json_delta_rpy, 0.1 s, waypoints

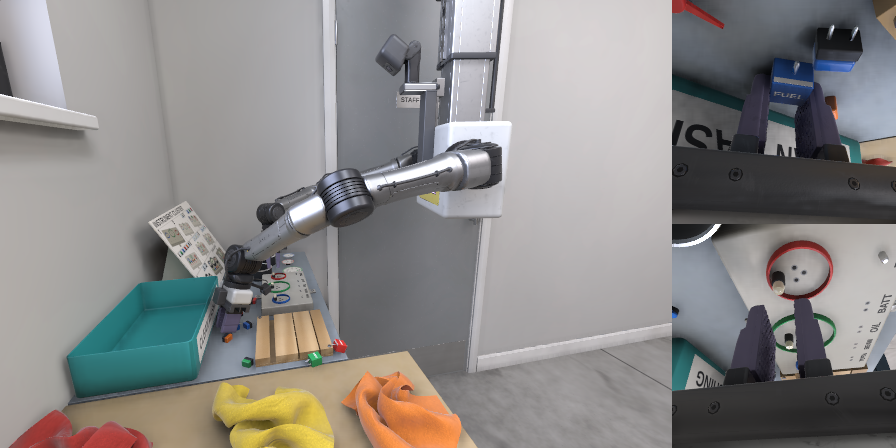R 616 25 930, -3 17 -98, -98 -20 -1, 19. L 687 305 870, 26 22 -94, -64 77 0, 23. Base. Camera 412 1014 1292, -1 -98 -22, -100 1 -1

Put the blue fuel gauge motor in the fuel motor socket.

{"right": {"position": {"x": 1.7, "y": -1.1, "z": 3.5}, "rotation": {"roll": 1.2, "pitch": 0.3, "yaw": 0.3}}, "left": {"position": {"x": 0.0, "y": 0.0, "z": 2.1}, "rotation": {"roll": -0.1, "pitch": 0.0, "yaw": -0.1}, "grip": 0.00}, "base": {"forward": 0.0, "left": 0.1, "turn_left": 0.0}}
